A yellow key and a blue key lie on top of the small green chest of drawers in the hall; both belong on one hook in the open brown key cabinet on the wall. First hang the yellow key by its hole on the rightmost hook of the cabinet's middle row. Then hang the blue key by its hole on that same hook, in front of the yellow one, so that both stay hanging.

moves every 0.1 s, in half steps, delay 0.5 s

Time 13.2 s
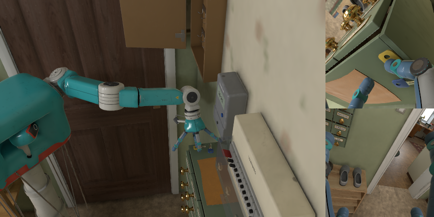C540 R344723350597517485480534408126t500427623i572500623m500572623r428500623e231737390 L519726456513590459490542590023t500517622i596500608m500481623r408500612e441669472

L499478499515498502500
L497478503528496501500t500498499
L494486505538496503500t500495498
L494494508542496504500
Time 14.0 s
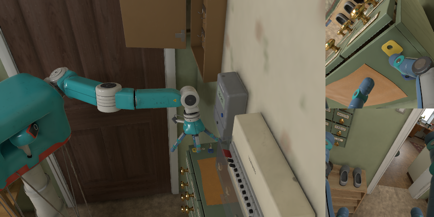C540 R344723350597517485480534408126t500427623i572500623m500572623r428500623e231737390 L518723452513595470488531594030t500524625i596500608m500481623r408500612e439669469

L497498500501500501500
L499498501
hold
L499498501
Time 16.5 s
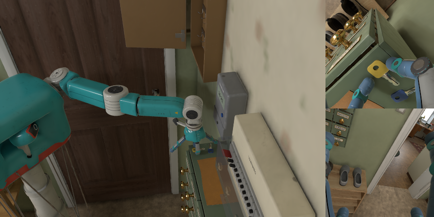C540 R344723350597517485480534408126t500427623i572500623m500572623r428500623e231737390 L518728456507600501488500599025t500519623i596500608m500481623r408500612e444677474

Lt500495500m500505500
Lt500498500m500506500
Lt500500499m500506499
Lt500495498i499500501m500506497
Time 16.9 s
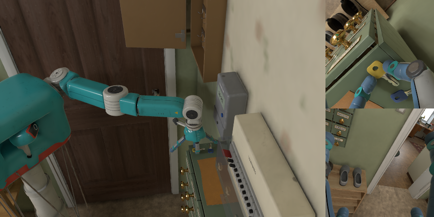C540 R344723350597517485480534408126t500427623i572500623m500572623r428500623e231737390 L517728456507600501488500599014t500514623i596500608m500486623r408500612e444677474

Lt500492496i495500504m500509494r499500499
Lr502500501
Li495500504r503500502
L500502500i495500504r503500502
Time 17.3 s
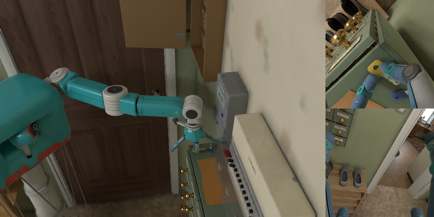C540 R343723350597517485480534408126t500427623i572500623m500572623r428500623e231737390 L517728456507600501488500599009t500512624i596500608m500489624r408500612e444677474

L500498500i495500504
L500492500i494500504r499500499
L497482500i494500504
L493472501
L489468500i495500503r497500498
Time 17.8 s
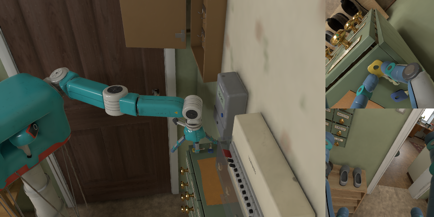C540 R343723350597517485480534408126t500427623i572500623m500572623r428500623e231737390 L517728456507600501488500599009t500511624i592500612m500489624r412500615e444677474

L489474500
L493482501
L497490503i497500501
hold
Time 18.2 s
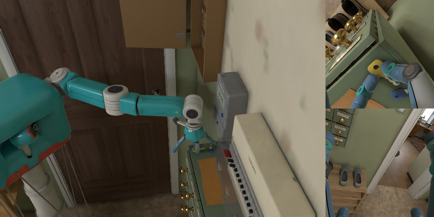C540 R344723350597517485480534408126t500427623i572500623m500572623r428500623e231737390 L517727456507600501488500599009t500511624i586500616m500489624r416500618e444676474

hold
hold
hold
Le501510499
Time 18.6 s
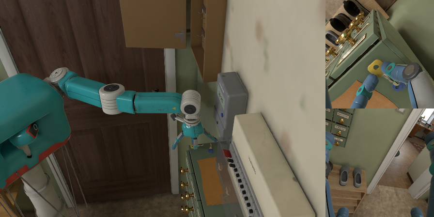C540 R344723350597517485480534408126t500427623i572500623m500572623r428500623e231737390 L516722456507600501488500599009t500511624i582500619m500489624r416500618e442673472

hold
L495492507
L492478521
L487458542
L482438563
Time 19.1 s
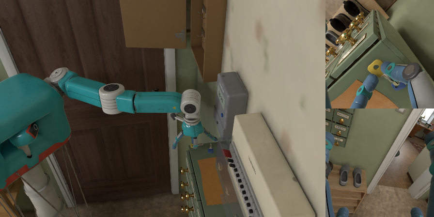C540 R344723350597517485480534408126t500427623i572500623m500572623r428500623e231737390 L516721456507600501488500599009t500511624i579500620m500489624r415500618e441673472

L479420574500498497500
L477408576500496497500
L478406570502488493500
L481410564501476486500
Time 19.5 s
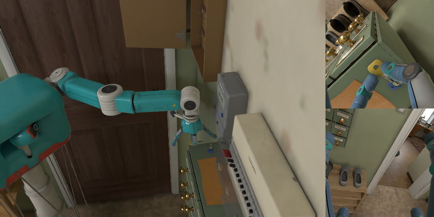C540 R344723350597517485480534408126t500427623i572500623m500572623r428500623e231737390 L515719459507600501488500599009t500511624i579500620m500489624r415500618e440673470

L481416556499466479500
L484420550498458474500
L487424548497456473500
L490426545494456473500
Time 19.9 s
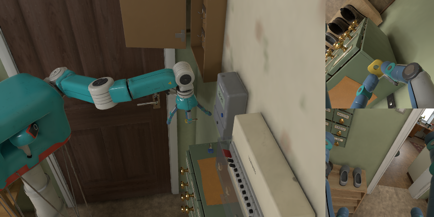C540 R344723350597517485480534408126t500427623i572500623m500572623r428500623e231737390 L511701475509600501485500599009t500511624i579500620m500489624r415500618e436663468

L491426544493456471500
L493426542491458470500
L494428541488460470500e493496495
L496428539486460470500e499500499
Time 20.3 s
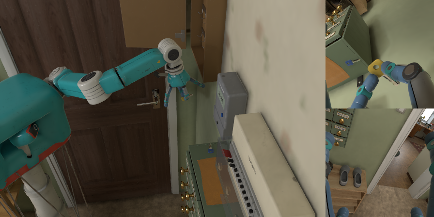C540 R344723350597517485480534408126t500427623i572500623m500572623r428500623e231737390 L507683487525597504459506591009t500511624i579500620m500488624r415500618e429655466

L500432538483462470500
L503434538481462468500
L504436537480464467500
L506440533477466467500
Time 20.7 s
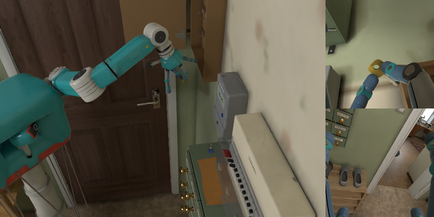C540 R344723350597517485480534408126t500427623i572500623m500572623r428500623e231737390 L506667496544589509435524572009t500511624i579500620m500488624r415500618e424650464

L510442532477466467500
L516446529474468466500
L524448529476474468500
L533448530480478472500
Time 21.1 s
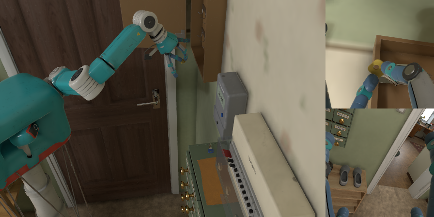C540 R344723350597517485480534408126t500427623i572500623m500572623r428500623e231737390 L507652505560579514426549546009t500511624i579500620m500488624r415500618e424648464

L541454527485484481500
L547462522490492490500
L542474516
L528486510500500497500
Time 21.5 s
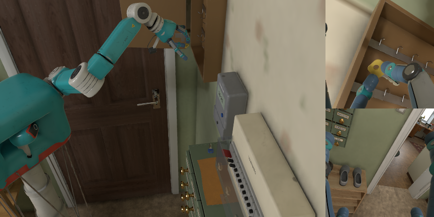C540 R344723350597517485480534408126t500427623i572500623m500572623r428500623e231737390 L511640511575564517434573517009t500511624i579500620m500488624r415500618e424646466

L513492505
L504496502
hold
hold
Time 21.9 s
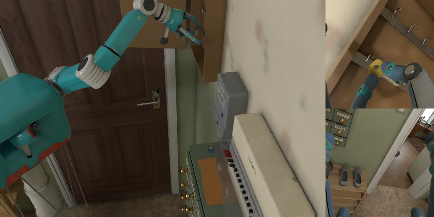C540 R344723350597517485480534408126t500427623i572500623m500572623r428500623e231737390 L520630517580557519442581503009t500511624i579500620m500488624r415500618e429643473

hold
L506506500
L513514502
L520520504
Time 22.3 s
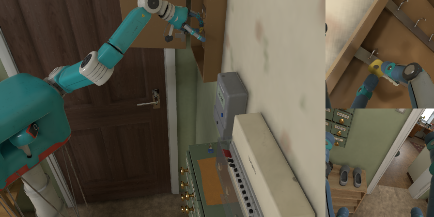C540 R344723350597517485480534408126t500427623i572500623m500572623r428500623e231737390 L524629517581556519443582503009t500511624i579500620m500488624r415500618e431642476

L521518505
L515512505
L510504505
L505498506
L505498506
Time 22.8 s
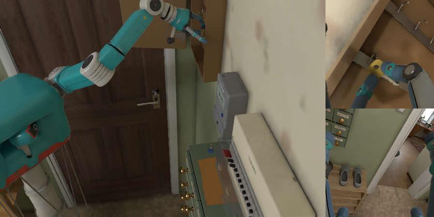C540 R344723350597517485480534408126t500427623i572500623m500572623r428500623e231737390 L526632518581556519443582503009t500511624i579500620m500488624r415500618e432643477

L504498504
L503498503
L503498503
L503498503
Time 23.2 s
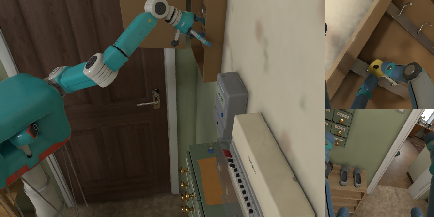C540 R344723350597517485480534408126t500427623i572500623m500572623r428500623e231737390 L529634518581556519443582503009t500511624i579500620m500488624r415500618e434645478

L503500503
L504502502
L503504500
L503504500
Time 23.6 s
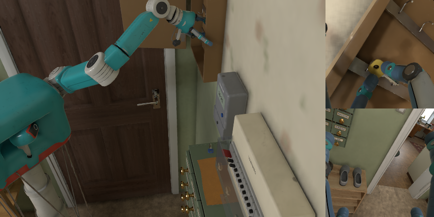C540 R344723350597517485480534408126t500427623i572500623m500572623r428500623e231737390 L530635519581556519443582503009t500511624i579500620m500488624r415500618e435645479

hold
hold
hold
Lt500494497i502500500m500508496r497500498
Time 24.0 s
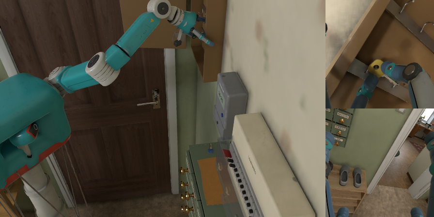C540 R344723350597517485480534408126t500427623i572500623m500572623r428500623e231737390 L531635519581556519443582503009t500511624i579500620m500488624r415500618e436645480

Lt500499498i507500496m500502498r493500495
Lt500506499i511500493m500495499r494500496
Lt500508500i511500492m500492500r491500493
Lt500508500i510500492
Lt500504500i507500495
Lm500498500r497500497
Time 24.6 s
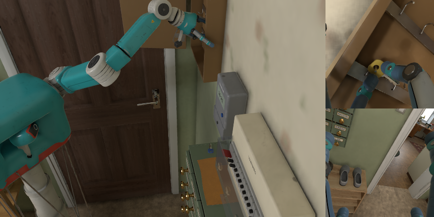C540 R344723350597517485480534408126t500427623i572500623m500572623r428500623e231737390 L532636519581556519443582503009t500511624i580500620m500488624r415500618e436646479

Li503500498
hold
L494494500
L485490498
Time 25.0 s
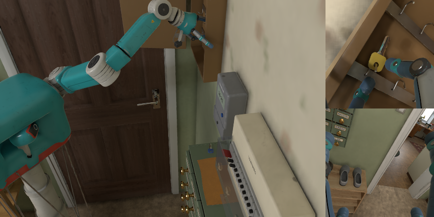C540 R344723350597517485480534408126t500427623i572500623m500572623r428500623e231737390 L532636519581556519443582503023t500519623i592500611m500482623r406500610e436646479

L475484496
L462494494
L452516495499500501500
L448546494498502504500
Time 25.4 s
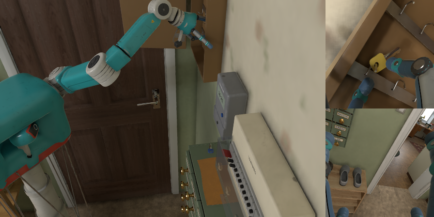C540 R344723350597517485480534408126t500427623i572500623m500572623r428500623e231737390 L532636519581556519443582503025t500519623i596500608m500481623r404500609e436646479

L452580490500504506500
L460602480500506508500
L470610468498510513500
L479610457497512514500e499584463
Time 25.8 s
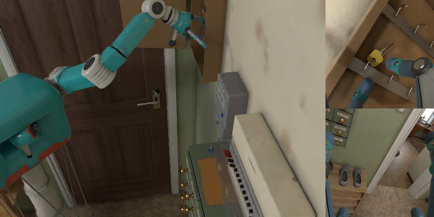C540 R344723350597517485480534408126t500427623i572500623m500572623r428500623e231737390 L525635518581556519443582503025t500519623i596500608m500481623r404500608e433645476

L488606449498512515500e511608471
L498606439498512515500e511616479
L504600431497512514500e506610486
L508596427497512514500e499600493
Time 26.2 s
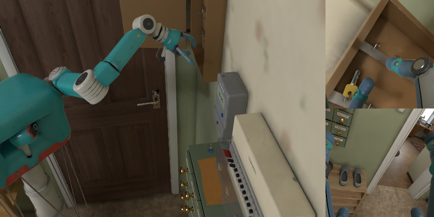C540 R344723350597517485480534408126t500427623i572500623m500572623r428500623e231737390 L515654514579560515439579505025t500519623i596500608m500481623r404500608e426653464

L513592425497512514500e494582497
L519590420495512513500e493576501
L527582415495514513500e496556504
L534576414497514514500
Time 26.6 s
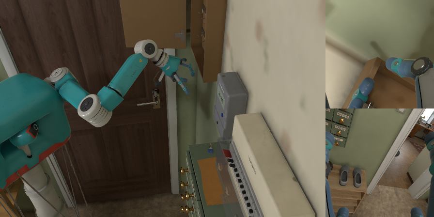C540 R344723350597517485480534408126t500427623i572500623m500572623r428500623e231737390 L513679502573568507431572509025t500519623i596500608m500481623r404500608e427674457

L540570411497514514500
L544560412497514511500
L550548413495512510500
L548532428495508507500
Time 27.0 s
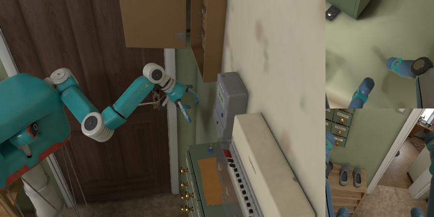C540 R344723350597517485480534408126t500427623i572500623m500572623r428500623e231737390 L516699484566576499425565514025t500519623i596500608m500481623r404500608e426694456

L536516450
L519504474500502500500
L506496492
L500494500
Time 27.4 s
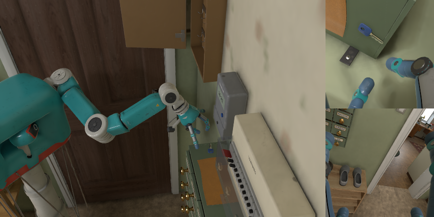C540 R344723350597517485480534408126t500427623i572500623m500572623r428500623e231737390 L524713467558581492421558520025t500519623i596500608m500481623r404500608e428697458

hold
hold
hold
hold
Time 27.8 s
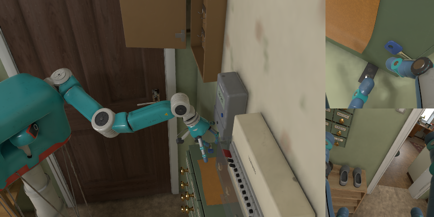C540 R344723350597517485480534408126t500427623i572500623m500572623r428500623e231737390 L532719454554583489420555523025t500519623i596500608m500481623r404500608e433695463

hold
hold
hold
hold
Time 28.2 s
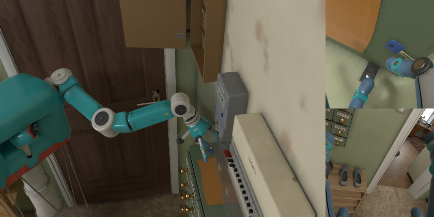C540 R344723350597517485480534408126t500427623i572500623m500572623r428500623e231737390 L532719454555583489420556523025t500519623i596500608m500481623r404500608e434694463

hold
hold
hold
hold
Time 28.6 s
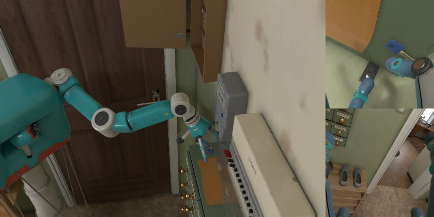C540 R344723350597517485480534408126t500427623i572500623m500572623r428500623e231737390 L532719454555583489420556523025t500519623i596500608m500481623r404500608e434694463

hold
hold
L504504502497500500500
L508512503496502501500
